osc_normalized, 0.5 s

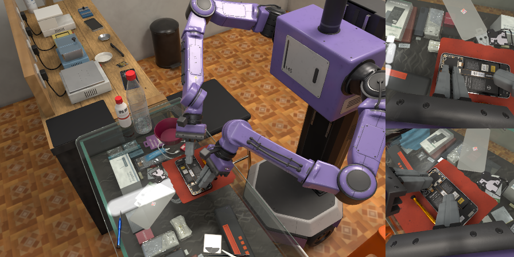R 588 17 846, 41 53 -74, 79 -62 0, 0. L 587 105 826, 58 -3 -81, -5 -100 0, 8. Camera 849 644 1693, -29 -63 -72, -88 47 -6

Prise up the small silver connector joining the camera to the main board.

[0.000, 0.000, 0.000, 0.000, 0.000, 0.000, 1.00, -0.042, 0.007, 0.012, -0.029, -0.551, 0.005, 0.88]
